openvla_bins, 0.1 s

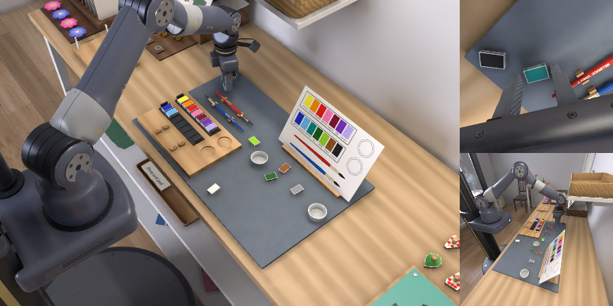R -10 -218 1524, 1 64 77, 25 74 -63, 38. Base. Camera 1056, -1 -65 -76

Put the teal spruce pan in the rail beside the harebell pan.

128 129 129 128 128 128 88 128 128 128
